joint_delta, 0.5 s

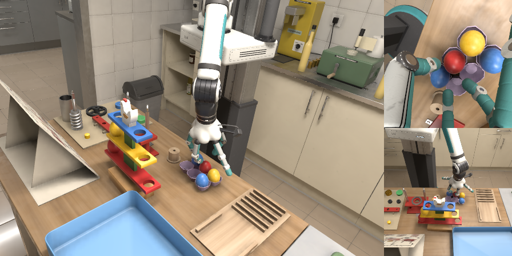R joints -51 53 96 9 40 60, 362 409 88, -17 -6 -98, 95 -29 -15, 45, tips 0 -30 146, 112 -36 130, 18 25 147, -18 24 146, -113 -37 129. Torso joints 880. Base. Camera 876 994 657, -52 -68 -52, -83 56 9

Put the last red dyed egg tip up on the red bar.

R490565448478498529499t500501500i502500499m500500500r500500500l499500499 B500500500
